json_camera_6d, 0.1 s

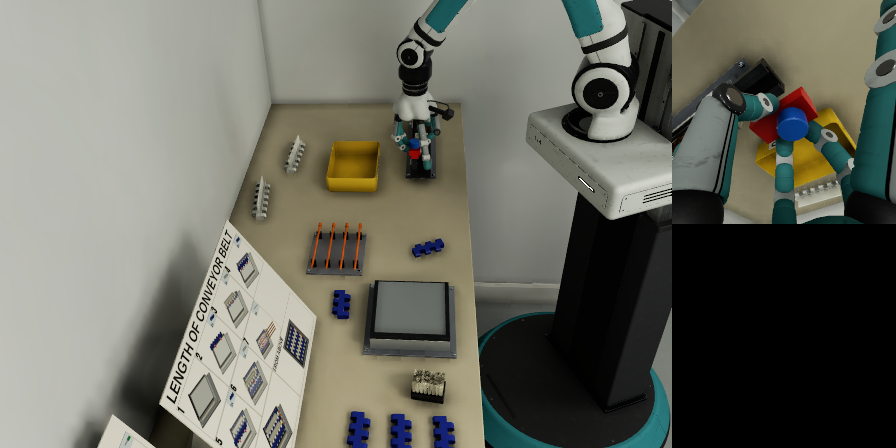R 196 -199 1716, 6 78 62, -99 -2 13, 28, tips 0 -21 146, 103 -33 138, 13 18 146, -12 18 146, -99 -32 140. Base. Camera 1056, -6 -78 -62
{"arm": {"position": [0.196, -0.199, 1.716], "rotation": [-0.114, 0.625, -0.772, -0.992, -0.023, 0.127], "gripper": 0.028, "thumb": [0.000, -0.021, 0.146], "index": [0.103, -0.033, 0.138], "middle": [0.013, 0.018, 0.146], "ring": [-0.012, 0.018, 0.146], "little": [-0.099, -0.032, 0.140]}, "base": [0.000, 0.000, 0.000]}

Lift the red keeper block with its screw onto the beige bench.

{"arm": {"position": [0.162, -0.171, 1.680], "rotation": [-0.113, 0.623, -0.774, -0.992, -0.021, 0.128], "gripper": 0.013, "thumb": [0.000, -0.008, 0.139], "index": [0.100, -0.032, 0.140], "middle": [0.009, 0.009, 0.142], "ring": [-0.009, 0.009, 0.142], "little": [-0.095, -0.031, 0.142]}, "base": [0.000, 0.000, 0.000]}
